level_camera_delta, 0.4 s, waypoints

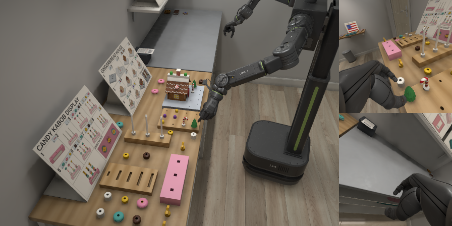R 398 806 1896, 0 100 0, -78 0 62, 20, tips 13 17 105, 13 62 106, 5 36 62, -8 34 56, -18 33 50. L 138 880 1091, -46 88 10, 20 0 98, 22, tips 13 -15 104, 13 -63 106, 5 -36 63, -8 -34 55, -18 -33 50. Base. Camera 969, -1 62 79, 100 1 0

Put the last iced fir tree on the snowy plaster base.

R501500500500500500501t500500500m500500500r500500500l499500500 L477546506500499500501t500501500i500500500m500500500r500501500l500500500 B500500500
